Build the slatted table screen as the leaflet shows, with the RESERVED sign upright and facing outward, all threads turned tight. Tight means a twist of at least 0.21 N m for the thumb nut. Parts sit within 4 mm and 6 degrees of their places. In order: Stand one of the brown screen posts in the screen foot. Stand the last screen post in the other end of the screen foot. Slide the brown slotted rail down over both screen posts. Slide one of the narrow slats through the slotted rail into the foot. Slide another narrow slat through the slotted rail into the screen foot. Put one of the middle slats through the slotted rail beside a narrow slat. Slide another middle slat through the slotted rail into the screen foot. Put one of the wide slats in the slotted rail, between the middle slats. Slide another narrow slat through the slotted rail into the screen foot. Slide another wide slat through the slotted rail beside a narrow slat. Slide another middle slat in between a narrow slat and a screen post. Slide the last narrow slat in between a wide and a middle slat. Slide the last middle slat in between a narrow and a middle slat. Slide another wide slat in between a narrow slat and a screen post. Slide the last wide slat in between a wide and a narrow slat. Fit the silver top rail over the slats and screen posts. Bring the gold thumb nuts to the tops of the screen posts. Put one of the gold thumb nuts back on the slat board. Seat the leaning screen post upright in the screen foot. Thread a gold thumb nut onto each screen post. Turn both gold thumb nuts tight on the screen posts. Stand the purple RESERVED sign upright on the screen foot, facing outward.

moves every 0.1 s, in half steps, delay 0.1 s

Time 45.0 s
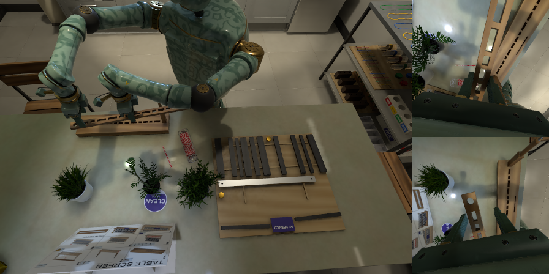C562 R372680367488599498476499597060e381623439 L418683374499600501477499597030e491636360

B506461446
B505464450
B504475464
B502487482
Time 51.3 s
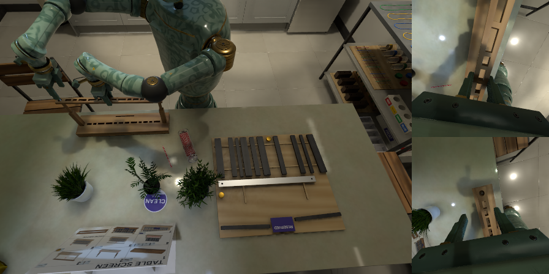C562 R340680398488599500493499600060e361623470 L384700404501600500494500600030e450645375

L502504501
L502504501500500497500
hold
hold
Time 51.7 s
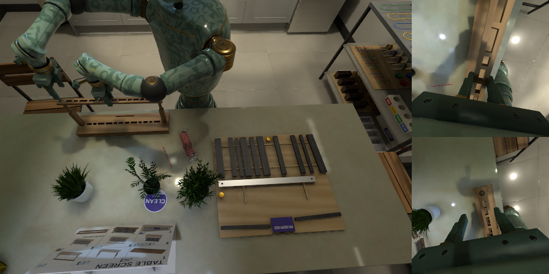C562 R340680398488599500493499600060e361623470 L384701404503600500494500600030e450646376

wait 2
L500506500
L502516501
L502532501
L502546501
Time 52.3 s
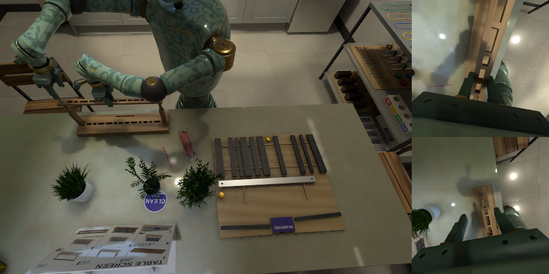C562 R340680398488599500493500600060e361623470 L384702404503600500494500600030e450647376

L502554501
L502554501
L502546501
L502534501
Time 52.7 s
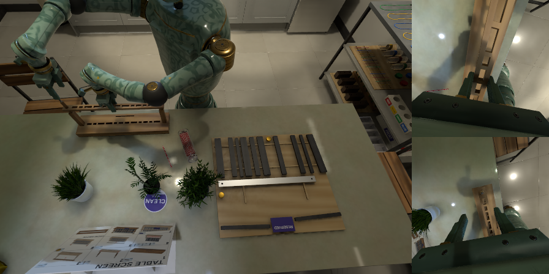C562 R340680398488599500493499600060e361623470 L384713404503600500493500600030e450654377

L502522501
L502510501
hold
L501510498
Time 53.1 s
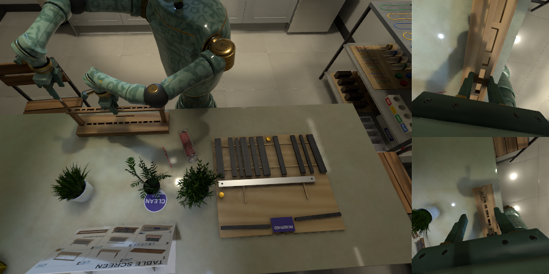C562 R340680398488599500493500600060e361623470 L384718404503600500494500600030e450657377

L501510498500500500500
hold
L503510500500500500516
hold
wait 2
